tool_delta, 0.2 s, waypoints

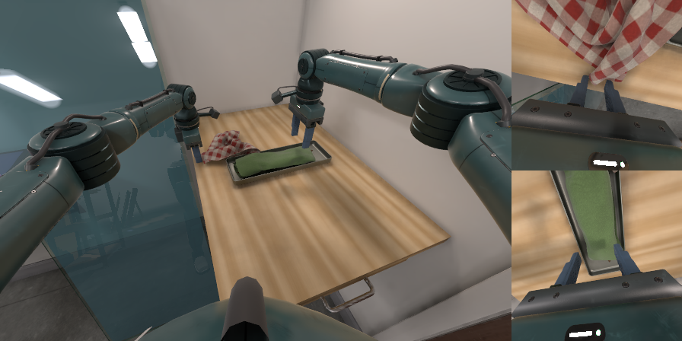R 137 338 528, -1 100 2, -33 -2 94, 61. L -198 418 543, 1 100 6, 33 6 -94, 30. Base. Head -2 42. Camera 1251, 0 67 74, 100 0 0

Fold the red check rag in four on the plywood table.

R500501500 L500499502500500500495 B500500500
